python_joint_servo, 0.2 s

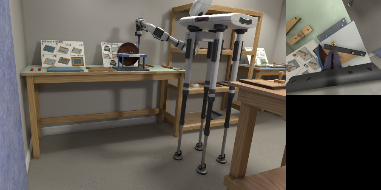R joints -69 114 78 74 70 107 114, 728 266 1096, 0 0 -100, -83 56 0, 4. Torso joints 568. Base. Camera -1113 1621 1111, 76 -60 -25, -61 -79 5
arm.servo_j([-1.212, 1.984, 1.356, 1.291, 1.215, 1.871, 1.991])
arm.gripper.move(0.004)
torso.move(0.568)
base.move(0.000, 0.000, 0.000)

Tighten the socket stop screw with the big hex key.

arm.servo_j([-1.215, 1.998, 1.377, 1.287, 1.190, 1.857, 1.545])
arm.gripper.move(0.000)
